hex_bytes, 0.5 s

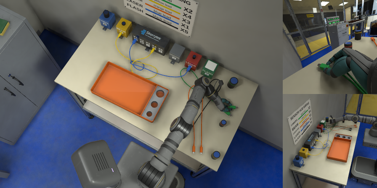R 441 1601 495, 84 55 0, 0 -1 -100, 3, tips 12 27 103, 14 49 104, 5 36 59. Base. Camera 1619, -3 94 34, 100 3 0

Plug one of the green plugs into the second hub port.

A7E7FE6678027F6814FFF7ED7458627D68A285F7FE8007DA800800800
